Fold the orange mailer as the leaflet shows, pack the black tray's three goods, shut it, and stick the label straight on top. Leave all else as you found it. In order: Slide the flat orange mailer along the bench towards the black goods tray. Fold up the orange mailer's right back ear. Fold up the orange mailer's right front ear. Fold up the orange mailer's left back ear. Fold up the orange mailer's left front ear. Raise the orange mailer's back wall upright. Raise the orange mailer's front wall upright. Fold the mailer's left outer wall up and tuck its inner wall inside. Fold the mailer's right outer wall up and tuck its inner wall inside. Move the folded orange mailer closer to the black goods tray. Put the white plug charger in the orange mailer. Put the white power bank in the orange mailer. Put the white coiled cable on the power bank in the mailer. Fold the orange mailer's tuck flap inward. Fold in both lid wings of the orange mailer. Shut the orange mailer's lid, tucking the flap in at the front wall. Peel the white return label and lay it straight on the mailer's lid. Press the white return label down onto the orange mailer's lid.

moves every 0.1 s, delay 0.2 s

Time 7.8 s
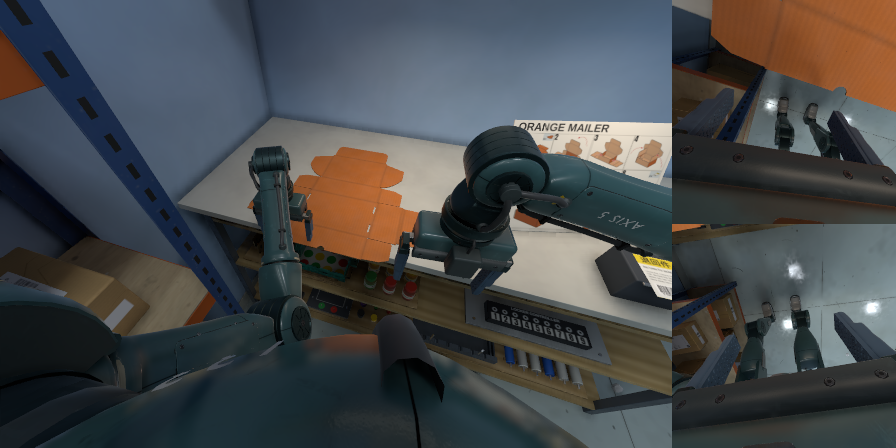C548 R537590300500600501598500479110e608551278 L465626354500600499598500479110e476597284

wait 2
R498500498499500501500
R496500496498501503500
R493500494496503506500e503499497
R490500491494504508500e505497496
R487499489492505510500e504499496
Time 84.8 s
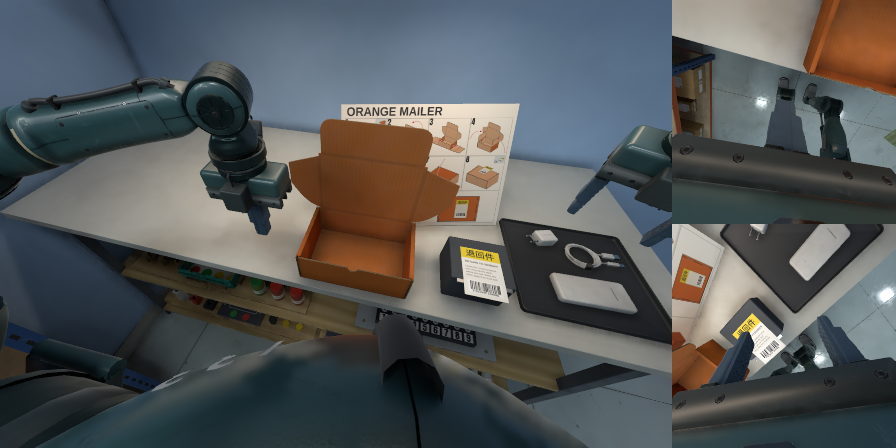C548 R597564310517597516568501426075e629525240 L466583321500600500598500479000e393539306

R512494498
hold
R500500500
hold
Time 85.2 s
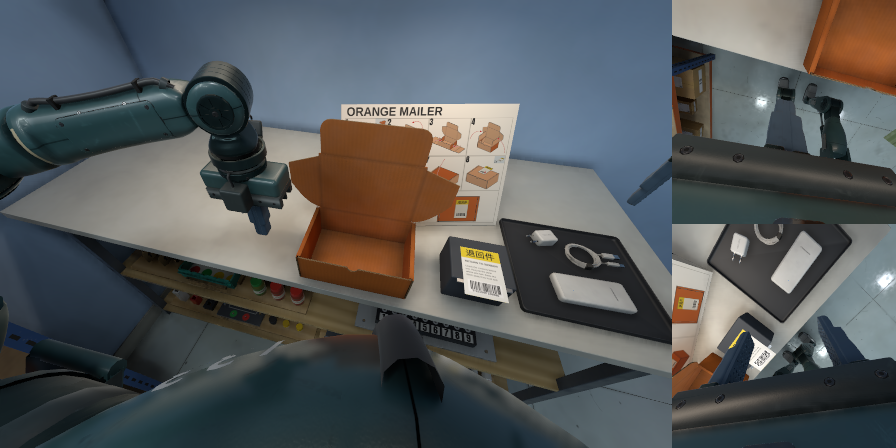C548 R609559308516598513562500421075e631526234 L466583321500600500598500479000e393539306

hold
hold
hold
R499500500
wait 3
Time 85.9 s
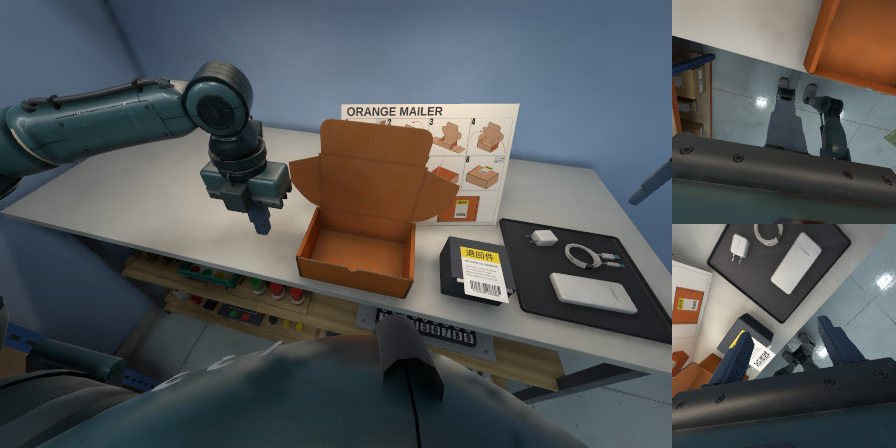C548 R609559308516598513562500421075e631526234 L466583321500600500598500479000e393538306

R505509510500502500481e499497504
R510519521500505500500
R516529532499510501500
R519535537499515502500
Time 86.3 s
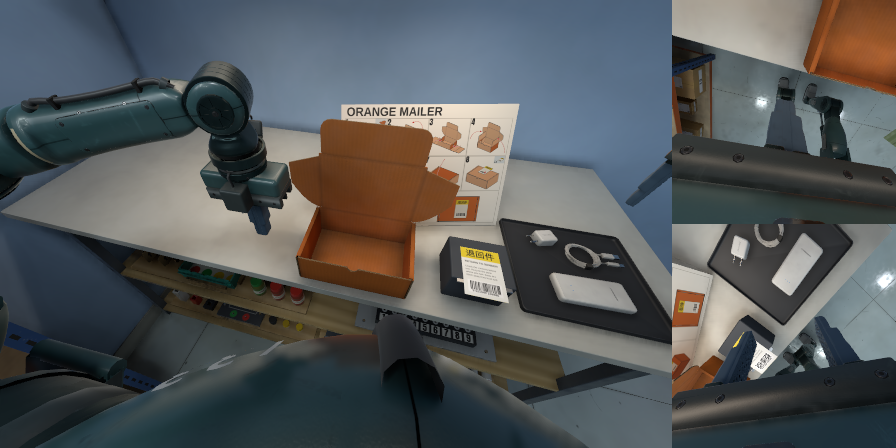C548 R610561310517598512560500420064e631526235 L466583321500600500598500479000e393539306

R520537540499518502500
R520537541500518501500
R519537541500517501500
R519538541500518501500
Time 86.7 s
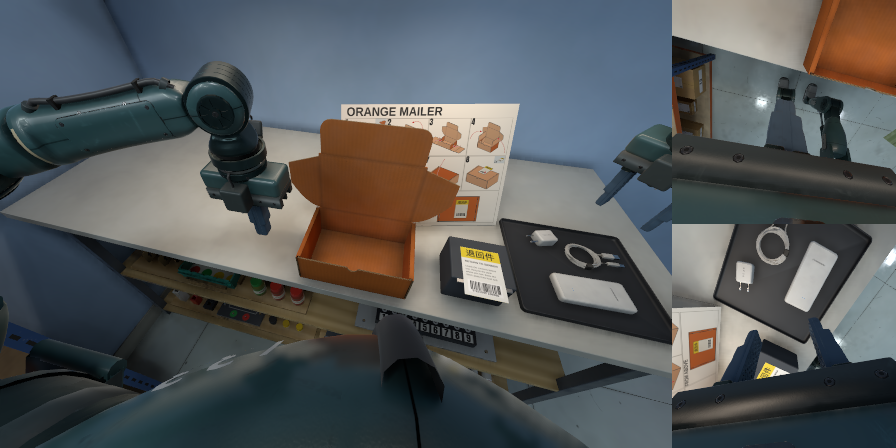C548 R618576326516598507541499409056e628527247 L466583321500600500598500479000e393539306

R519539540500518501500e478512542
R518541538501517501500e475516542
R516545533501515501500e473523539
R512548526501512501500e472527534
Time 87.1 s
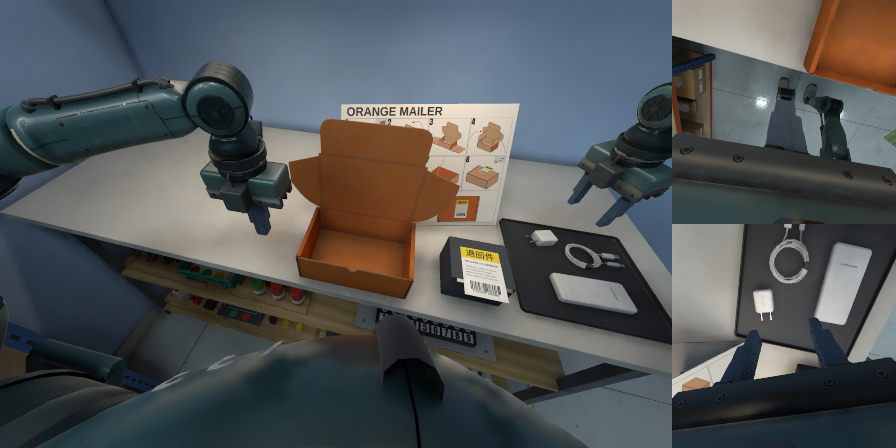C548 R625592343515599502517499401056e620532264 L466583321500600500598500479000e393538306

R507541516501507500500e478522524
R503528507501503500500e488516513
R501514502
hold
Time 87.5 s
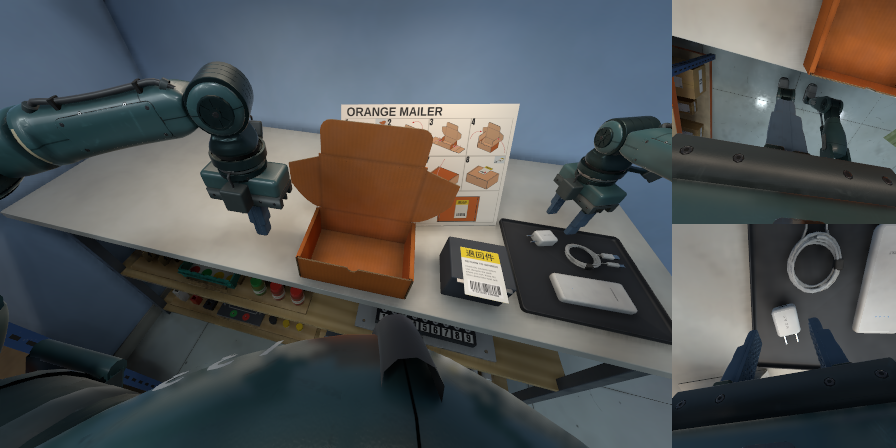C548 R629610352514599500503499400056e609542278 L466583321500600500598500479000e393539306

hold
hold
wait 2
R498511498500498500496
R497523495500497500500
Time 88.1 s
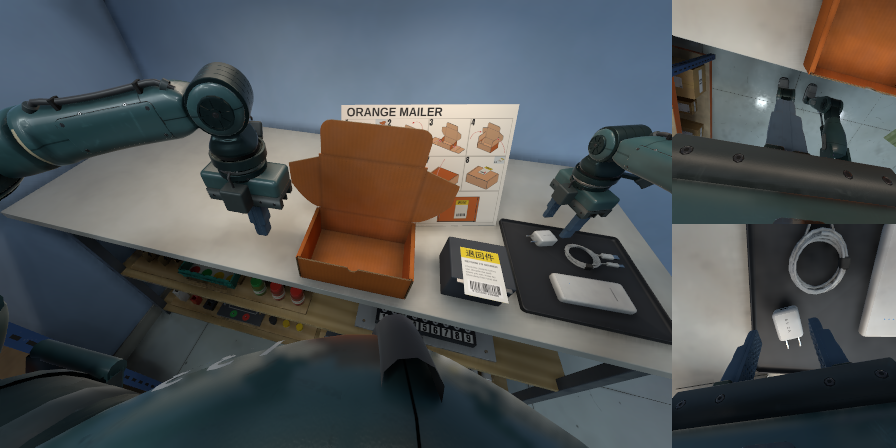C548 R630612352514599501502500400056e608544279 L466583321500600500598500479000e393539306

R498527495
R499523498500499500500
R499517500
R500512501500500500476
